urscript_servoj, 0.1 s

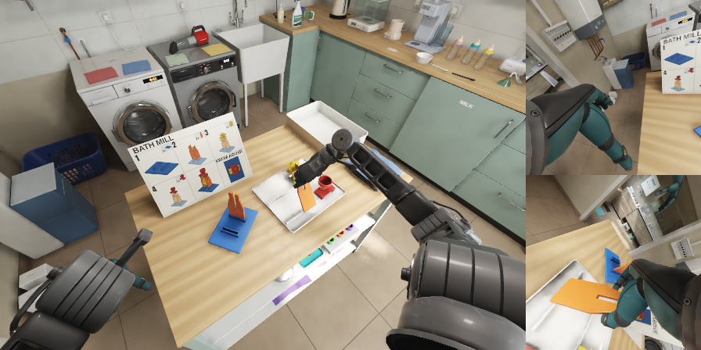R joints -24 45 40 88 90 -81 -107, 365 -606 150, 35 -13 -93, 36 93 0, 31, tips 15 14 124, 15 75 125, 6 44 67, -10 42 59. L joints 80 19 -82 104 45 -92 96, 527 -45 328, 1 -15 -99, -98 -20 2, 96, tips 15 12 123, 21 -106 124, 4 -106 125, -13 -107 122. Torso joints 580. Base. Camera 201 -66 821, 35 -56 -76, -85 -53 0
servoj([-0.4177, 0.7888, 0.6981, 1.5313, 1.5649, -1.4165, -1.8659]) # right
rq_move(173) # right
set_thumb([0.015, 0.014, 0.124]) # right
set_index([0.015, 0.075, 0.125]) # right
set_middle([0.006, 0.044, 0.067]) # right
set_ring([-0.010, 0.042, 0.059]) # right
servoj([1.3945, 0.3235, -1.4302, 1.8133, 0.7867, -1.6063, 1.6729]) # left
rq_move(0) # left
set_thumb([0.015, 0.012, 0.123]) # left
set_index([0.021, -0.106, 0.124]) # left
set_middle([0.004, -0.106, 0.125]) # left
set_ring([-0.013, -0.107, 0.122]) # left
set_torso([0.580])
set_base([0.000, 0.000, 0.0000])

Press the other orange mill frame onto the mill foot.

servoj([-0.4417, 0.7450, 0.6965, 1.7057, 1.5041, -1.3539, -1.6868]) # right
rq_move(213) # right
set_thumb([0.015, 0.019, 0.124]) # right
set_index([0.015, 0.070, 0.125]) # right
set_ring([-0.010, 0.041, 0.060]) # right
set_base([0.000, 0.000, -0.0002])
